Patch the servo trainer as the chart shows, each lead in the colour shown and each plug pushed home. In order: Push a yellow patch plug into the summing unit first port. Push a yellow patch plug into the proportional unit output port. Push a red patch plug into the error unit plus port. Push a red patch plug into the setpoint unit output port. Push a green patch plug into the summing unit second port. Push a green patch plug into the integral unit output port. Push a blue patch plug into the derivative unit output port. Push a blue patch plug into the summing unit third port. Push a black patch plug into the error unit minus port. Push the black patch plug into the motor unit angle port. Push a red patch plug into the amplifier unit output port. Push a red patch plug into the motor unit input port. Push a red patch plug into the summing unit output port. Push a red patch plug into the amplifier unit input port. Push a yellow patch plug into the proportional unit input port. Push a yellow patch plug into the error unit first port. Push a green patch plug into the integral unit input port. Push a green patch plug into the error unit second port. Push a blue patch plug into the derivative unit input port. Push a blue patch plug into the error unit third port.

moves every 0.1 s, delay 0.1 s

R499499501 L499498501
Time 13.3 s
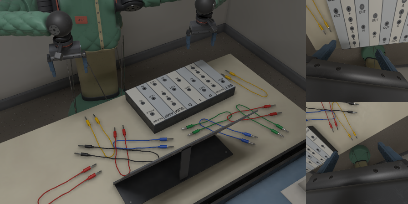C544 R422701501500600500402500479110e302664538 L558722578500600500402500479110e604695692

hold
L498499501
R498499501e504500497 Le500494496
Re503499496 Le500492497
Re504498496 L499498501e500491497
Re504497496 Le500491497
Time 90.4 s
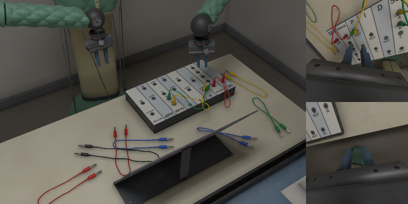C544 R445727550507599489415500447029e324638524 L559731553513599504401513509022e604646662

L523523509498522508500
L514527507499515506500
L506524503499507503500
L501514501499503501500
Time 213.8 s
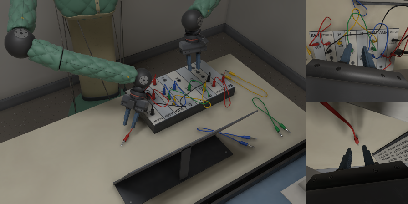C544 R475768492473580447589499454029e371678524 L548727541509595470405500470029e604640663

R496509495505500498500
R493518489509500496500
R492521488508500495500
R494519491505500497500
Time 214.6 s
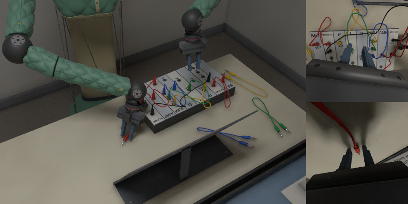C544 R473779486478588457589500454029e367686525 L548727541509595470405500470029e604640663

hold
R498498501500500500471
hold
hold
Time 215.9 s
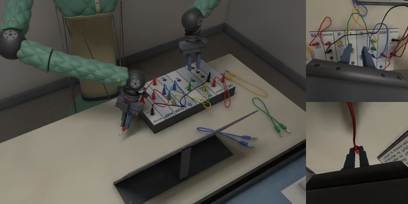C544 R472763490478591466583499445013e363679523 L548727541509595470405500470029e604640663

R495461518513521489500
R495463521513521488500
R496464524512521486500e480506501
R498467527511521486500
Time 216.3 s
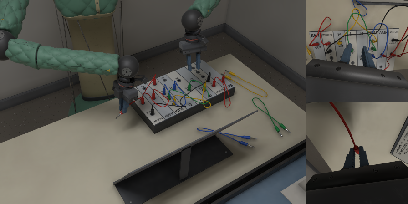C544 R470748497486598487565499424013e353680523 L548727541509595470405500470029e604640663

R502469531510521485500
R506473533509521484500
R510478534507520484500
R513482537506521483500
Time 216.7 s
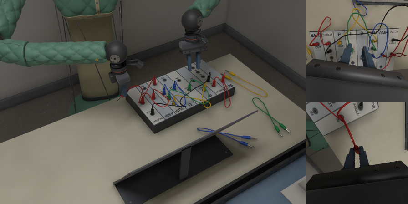C544 R472733511511599503534499406013e342684524 L548727541509595470405500470029e604640663

R516487537504521483500
R519491537503520483500
R520495537501520482500
R520497537500521482500
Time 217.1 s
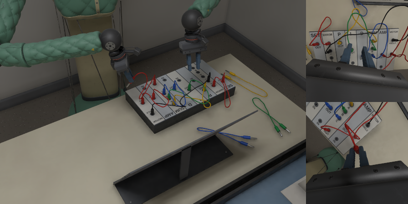C544 R479729525533594502507499400013e336694528 L548727541509595470405500470029e604640663

R519499536499520482500
R519503537497520482500
R517509536495521483500
R514517534494521483500
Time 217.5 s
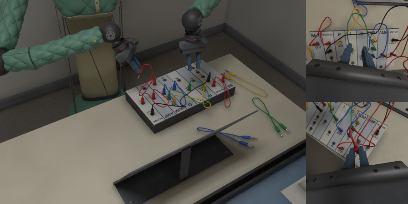C544 R489730542557580483472500404013e335710534 L548727541509595470405500470029e604640663

R508525528493521483500
R501532521492520485500e501558540
R497535513493515489500e497546536
R495534507495509493500e494532528
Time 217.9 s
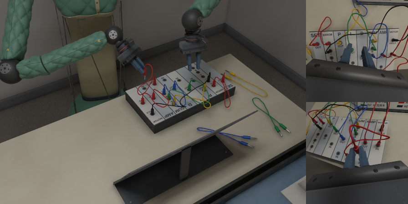C544 R492742553565563457444500417013e337734549 L548727541509595470405500470029e604640663

R496527502497505497500e495519517
R498520501e498509508
R499510501e500503503
hold
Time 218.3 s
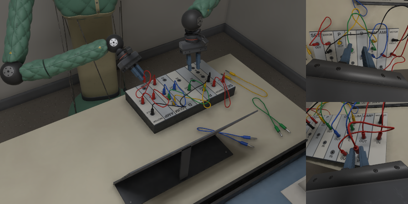C544 R491752554564559451439500421013e335744558 L548727541509595470405500470029e604640663

hold
hold
R498500500
R498502500501500499500
R499503500
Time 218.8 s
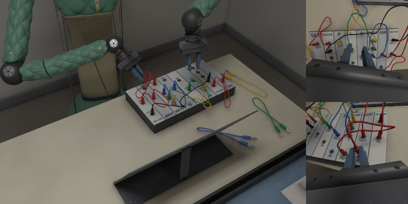C544 R491754554564559451439500421013e334744558 L548727541509595470405500470029e604640663

R499504500
R499505501
R499506502
R499503501
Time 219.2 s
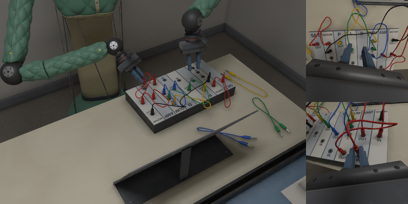C544 R491756554565559451439501421013e334745560 L548727541509595470405500470029e604640663

hold
hold
R499504501
R499509501
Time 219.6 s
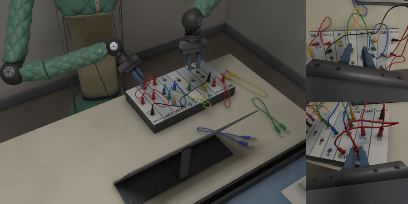C544 R491757554565559451439501421013e333746560 L548727541509595470405500470029e604640663

R498510501
R499510500
R499510500
R499511500e502500499
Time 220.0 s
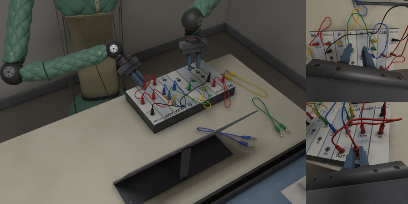C544 R491760554565558451439501421013e332747562 L548727541509595470405500470029e604640662

R499512500
R499510501
hold
hold
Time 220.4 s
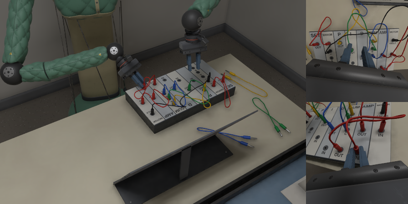C544 R491763554565558451439501421013e332748562 L548727541509595470405500470029e604640662

R499501501
R499498501
R499497501
hold
R498497501
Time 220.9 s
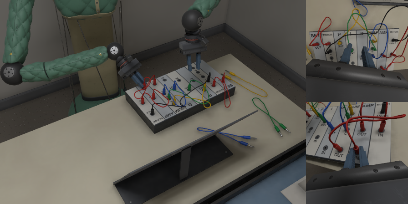C544 R491763554565559451439501421013e332748562 L548727541509595470405500470029e604640662

hold
R498497501500500500516
hold
hold
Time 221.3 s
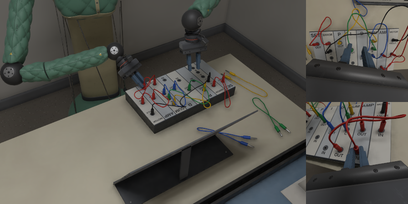C544 R491763554565559452439501421013e332748562 L548727541509595470405500470029e604640663

hold
hold
hold
hold
R493487505 L510499508503500501500
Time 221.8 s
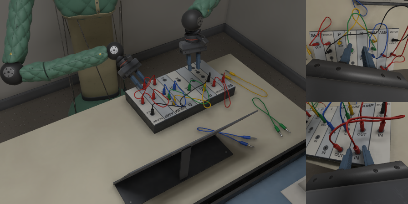C544 R491763554564559451439501421029e332747562 L548727541509595470405500470029e604640663

R486473510500500501500e497491492 L523500517506499502500
R484463513503500505500e503483483 L533500524511497504500
R485458512507500510500e514477476 L540501528517495506500
R488459509512501515500e527472471 L546504530521494507500
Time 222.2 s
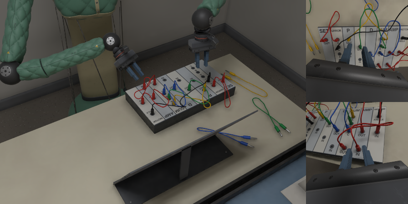C544 R486750558561564454439501421029e331744559 L559727549505598483406499466029e605642670

R491463505515501520500 L547505530522495508500
R491463502516500522500 L547506531522495509500
R490463499515500521500 L547508532523494510500e499499491
R488468493511500515500 L546511533523494510500e499499485
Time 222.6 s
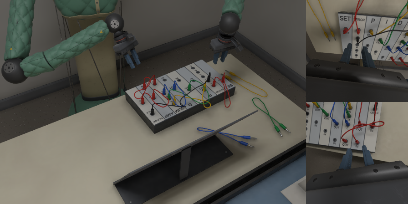C544 R482737560543584467438500421029e344732547 L578730560494599511408499460029e605644674

R488475489506500508500 L545512531522494510500e499502481
R491485492503500504500 L542520530522494510500e498504471
R496495498 L538529528521495511500e496505461
L529539521520495511500
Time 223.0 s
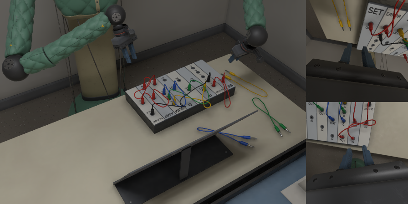C544 R478726556529593477439500421029e349723541 L598738573476588542413499451029e605645670

L519545513520495511500
L511547511518496511500
L505542510514496509500
L500533511509497505500
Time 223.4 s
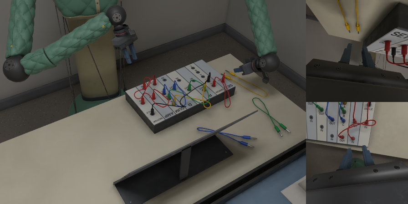C544 R478727556529593477439500421029e350724541 L609757580458566562417499445029e602652650

L497524510504499502500e493527479
L497512507e495518487
Le496511488
R499499500
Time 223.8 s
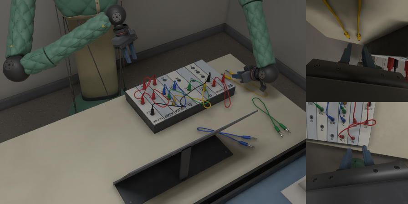C544 R478726556529593477439500421029e350724541 L609769584452557567418500442029e600661644

hold
hold
hold
L493506509501492500500
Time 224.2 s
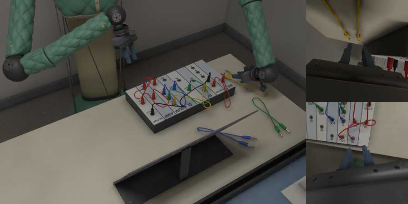C544 R478727556529593477439500421029e349723541 L609769583453558567418500442029e600661644

L487514517501485500500
L486518520500486500500
L487516515500490499500
L490512510e499515500
